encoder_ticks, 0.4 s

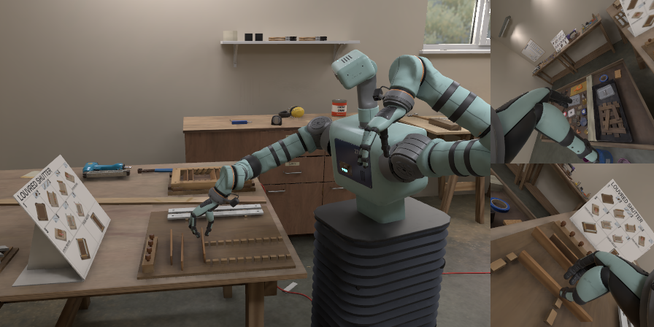R joints 68 30 -49 89 63 -111 107, 609 -87 864, 0 0 -100, 97 -24 0, 14, tips 12 26 105, 20 52 106, 5 53 106. L joints 150 117 -89 127 146 -131 105, 342 375 1200, 0 0 -100, -94 -34 1, 81, tips 13 10 103, 18 -89 104, 3 -90 105. Torso joints 198. Base. Camera 939 1082 1441, -36 -89 -28, -93 38 0
2822,2394,1494,3058,2769,781,3262,14,12,26,105,20,52,106,5,53,106,3753,3379,1036,3495,3713,553,3239,81,13,10,103,18,-89,104,3,-90,105,198,0,0,2048

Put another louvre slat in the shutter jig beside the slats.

2808,2395,1464,3044,2736,831,3256,14,12,26,105,20,52,106,5,53,106,3752,3380,1034,3496,3710,556,3238,81,13,10,103,18,-89,104,3,-90,105,199,0,0,2048
